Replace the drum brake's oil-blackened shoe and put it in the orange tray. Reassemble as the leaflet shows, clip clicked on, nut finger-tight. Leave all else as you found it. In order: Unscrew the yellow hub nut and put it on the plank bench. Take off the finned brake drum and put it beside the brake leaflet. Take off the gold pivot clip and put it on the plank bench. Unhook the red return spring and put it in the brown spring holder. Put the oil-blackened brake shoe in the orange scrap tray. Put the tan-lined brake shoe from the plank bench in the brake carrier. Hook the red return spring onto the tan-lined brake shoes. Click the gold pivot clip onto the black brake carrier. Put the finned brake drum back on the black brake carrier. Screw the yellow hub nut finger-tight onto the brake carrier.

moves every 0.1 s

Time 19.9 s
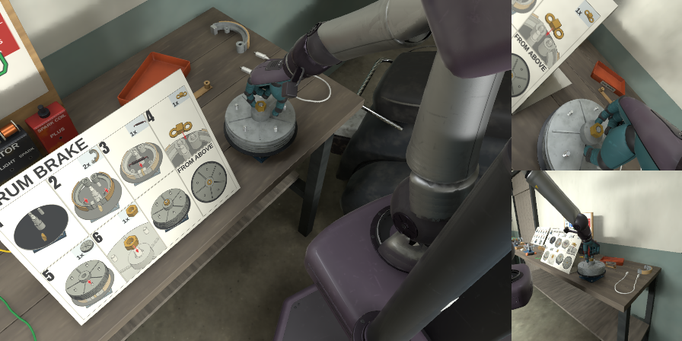C556 R506679414500600500411500546023t515522624i514577626m507543574r490540566l478539559e559566348

R513500483i501493499
R518500491i501491499
R519500502i501490499
R516499513i500492499
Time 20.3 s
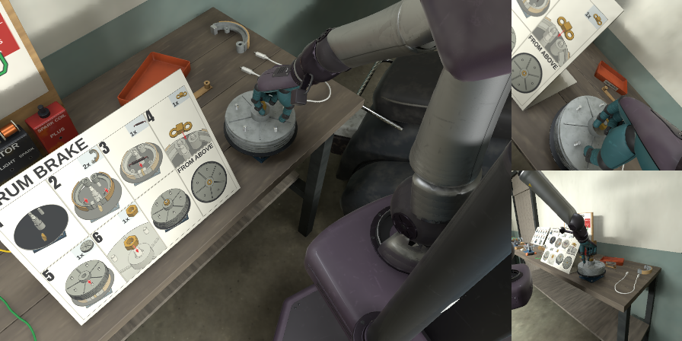C556 R510680411500600500411500545019t515522624i517568625m507543574r490540566l478539559e562565345

R512499521i499495499
R504499524i498501500
R497500524i498505501
R488501517i498508502
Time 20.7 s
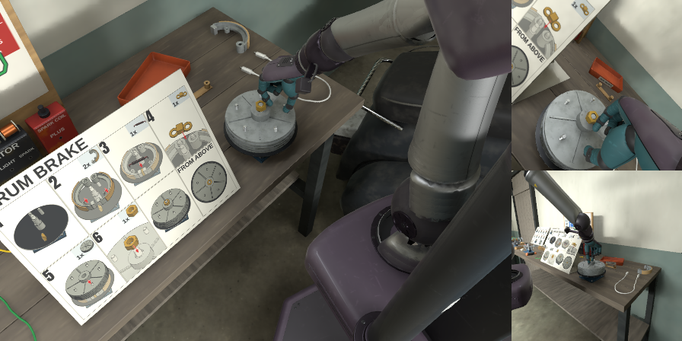C556 R512679418500600500411500546016t515522624i515563624m507543574r490540566l478539559e560566349

R482501510i499510502
R479500500i499508501
R480498494i500503500
R486498492
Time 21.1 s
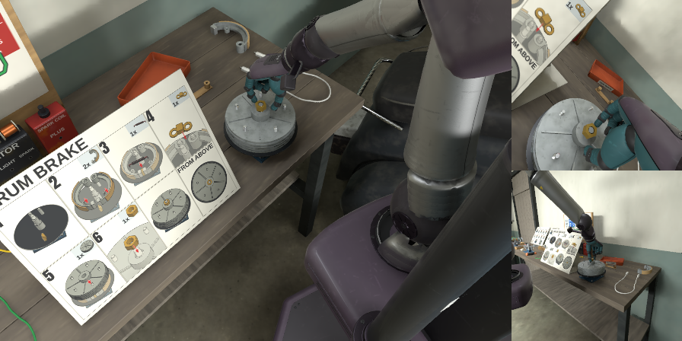C556 R505679418500600500411500546020t515522624i515572626m507543574r490540566l478539559e557567351

Ri500499500
Ri500499500
hold
hold
R507499497
